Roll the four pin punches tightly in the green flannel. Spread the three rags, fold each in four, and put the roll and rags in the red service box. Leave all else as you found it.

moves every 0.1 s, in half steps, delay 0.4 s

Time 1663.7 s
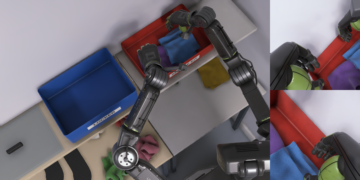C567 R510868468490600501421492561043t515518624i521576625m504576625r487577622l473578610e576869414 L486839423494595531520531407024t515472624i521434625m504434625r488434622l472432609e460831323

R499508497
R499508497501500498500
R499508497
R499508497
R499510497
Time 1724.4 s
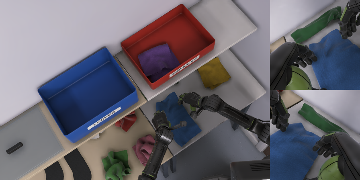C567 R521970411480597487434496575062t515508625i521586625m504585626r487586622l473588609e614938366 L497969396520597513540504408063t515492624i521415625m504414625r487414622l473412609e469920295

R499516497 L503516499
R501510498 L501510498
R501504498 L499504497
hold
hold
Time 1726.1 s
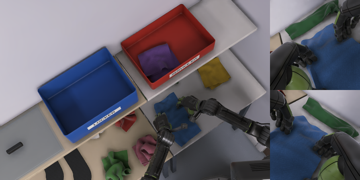C567 R519978410479597488433495574063t515508625i521586625m504585626r487586622l473588609e613939364 L498977396520597514540505408063t515492624i521415625m504414625r487414622l473412609e472923294

hold
Lt500499501
Lt500498501
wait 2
Rt501500499
Rt501504500i500494501m500495500r500495500l500495500 Lt500496500i500506500m500505500r500505500l500506500
Rt500505500
Rt500506500m500495499r500495500 Lm500505500r500505500
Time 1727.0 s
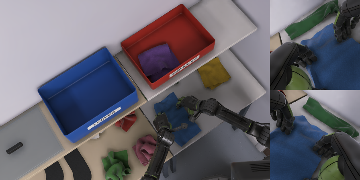C567 R519978410480597487433496574062t515508625i521586625m504585626r487586622l473588609e613939364 L498977396520597514539505408063t515493625i521415625m504414625r487414622l473412609e472923295

R501504498i500495499m500494499r500495500l500496500 L501502498i500505500m500505500r500505500l500505500
Rt500505500i500494499m500495500r500495500l500496500 Lt500496500i500505500m500505500r500505500l500505500
Rt499505500m500495500r500495500l500496500 L501504498t500496500m500505500r500505500l500505500
Ri500496500m500496500r500495500l500496500 Lt500496500i500504500m500505500r500505500l500505500
Rt499505500i500496500m500495500r500495500l500496500 Lt500495500i500504500m500505500r500505500l500505500
Rt499505500i500496500m500495500r500495500l500496500 Li500504500m500505500r500505500l500505500
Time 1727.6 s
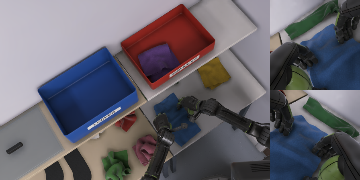C567 R519978410480597487433496574051t516512624i521578625m504578625r487579622l473581609e613939364 L498977396520597513539505408054t515491625i521422625m504421625r487421622l473420609e472923295

Ri500496500m500495500r500495500l500496500 Lt499494500i500504500m500505500r500505500l500505500
Rt499505500i500496500m500495500r500495500l500496500 Lt499494500i500504500m500505500r500505500l500505500
R501504498t499505500i500496500m500495500r500495500l500496500 Lt499494500i500504500m500505500r500505500l500505500
Ri500496500m500495500r500495500l500496500 Lt499494500i500504500m500505500r500505500l500505500
Rt499505500i500496500m500495500r500495500l500495500 Lt499493500i500504500m500505500r500505500l500505500
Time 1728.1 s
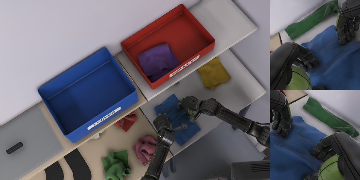C567 R519978410480597487433496574041t516516624i521572625m504571625r487572622l473576609e613939364 L498977396520597514539505408045t516488625i521428625m504428625r487427622l473427609e472923295

Rt499505500i500496500m500495500r500495500l500495500 Lt499493499i500504500m500505500r500505500l500505500
Rt499505500i500496500m500495500r500495500l500495500 Lt499493499i500504500m500505500r500505500l500505500
Rt499505500i500496500m500495500r500495500l500495500 Lt499493500i500504500m500505500r500505500l500505500
Rt499505500i500496500m500495500r500495500l500495500 Li500504500m500505500r500505500l500505500
Rt499505500i500496500m500495500r500495500l500495500 L502504497t500495500i500504500m500504500r500505500l500505500
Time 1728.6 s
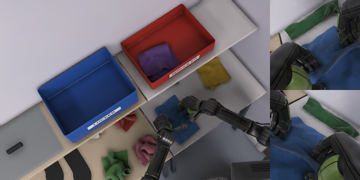C567 R519978410479597487433496574028t516522624i521565625m504563625r487564622l473569609e613939364 L498977396520597514539505408030t516480625i521435625m504436625r487436622l472436609e472923295

Rt499505500i500496500m500495500r500495500l500495500 Lt500494500i500504500m500504500r500505500l500505500
Rt500505500i500496500m500495500r500495500l500495500 Lt500493500i500504500m500504500r500505500l500505500
Rt500505500i500496500m500495500r500495500l500495500 Lt500494500i500504500m500504500r500505500l500505500
R502506497t500506500i500496500m500495500r500495500l500495500 Lt500493499i500505500m500504500r500505500l501505500
Rt500506500i500495500m500495500r500495500l500495500 Lt500492499i500505500m500504500r500505500
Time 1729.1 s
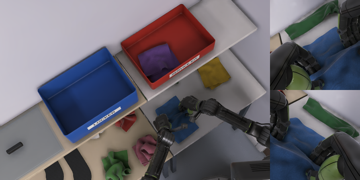C567 R519978410479597488433495574014t515528624i521559625m504556625r487557622l473561609e613939364 L498977396519597514539505408016t515472625i521441625m504443625r488443622l472443609e472923294

Rt500506500i500495500r500496500l500494500 Li500505500m500504500r500504500
R504506497t500508499i500495500l500495500 Lt500493499i500506499m500505500r500503500l500501500
Rt500503499i500494499m500500499 Lt500498500i500506499m499500500
Rt500511497i499495498m500497499 Lt500490497m500502499
R504506497t502523492i498489495m501494497 Lt502477492i499510496m500505497
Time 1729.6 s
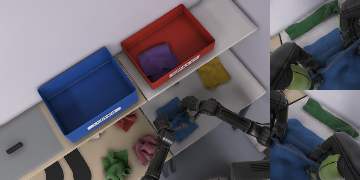C567 R519978410479597488433495574003t515533625i521554626m504549625r487549622l473553610e613939364 L498977396519597514539506408004t515466625i521446626m504447625r487451622l473450609e472923295

Rt503534486i498485493m501490496 Lt503466486i498516493m501509496
Rt504537483i498484492m501490495 Lt504465484i498517492
Rt504538483i498484492m501489494
Lm501510495
Rm502489495
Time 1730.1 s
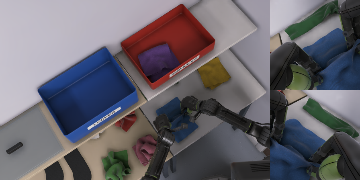C567 R519978410479597488433495574001t515533626i521550625m504549626r487547622l473549610e613939364 L498977396519597514539506408001t515465625i521449626m504448625r487453622l472451609e472923295

L500506496500500500500i499519491
hold
R502504497500500500500
R502504497502500501500 L500504496500500500500
hold
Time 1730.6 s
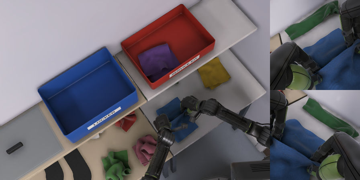C567 R519978410479597488433495574000t515535625i520551625m505550626r487547622l473549609e613939364 L498977396519597514539506408000t515463625i520448626m504448625r487453622l472451609e472923295

L499504497502500501500
hold
R502506497503500499500 L500504496
L500506496501500503500
R502504497502500501500
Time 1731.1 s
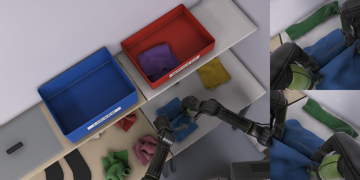C567 R519978410478597489433494574001t516534626i520550625m508550626r487547622l473549609e613939363 L498977396519597515539507408000t515463625i521448626m504448625r487453622l472451609e472923294

R502506497503500502500 L499504497502500501500
R502506497503500502500 L499504497503500502500
R502504497502500501500 L500504496
R501504498503500502500 L500504496503498502500
R501506498505500503500 L499504497503498502500
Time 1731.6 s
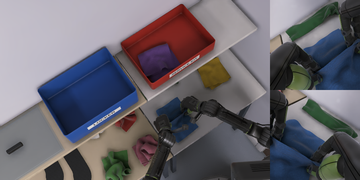C567 R519978410478597491434492574001t516535625i520550625m508550626r487547622l473549609e614940363 L498977396518597517539509408000t515463625i521448626m504448625r488453622l472451609e472924294

R504506497 L499504497503500504500
R504506497502500501500 L499504497503500504500
L499504497502500501500
hold
hold
